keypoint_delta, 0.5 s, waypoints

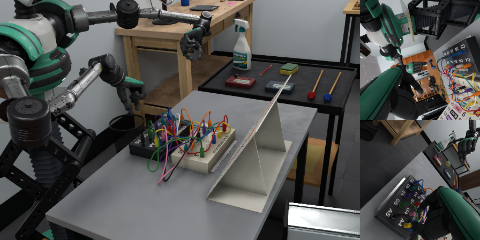R -198 559 1184, 17 98 -10, 44 2 90, 8, tips 15 31 124, 16 64 125, 7 43 72, -10 41 64, -22 40 58. L 26 476 1451, 24 43 -87, 96 1 27, 8, tips 15 -30 124, 15 -63 125, 6 -43 74, -10 -40 66, -22 -39 59. Base. Camera 1550, -3 46 89, 100 7 0

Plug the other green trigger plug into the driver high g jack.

R496457386464505511468505520t500500500i500499500m500500501r500500501l500499502 L499500500505500500496500498t500500500i500500501m500500500r500499498l501499499 B500501500
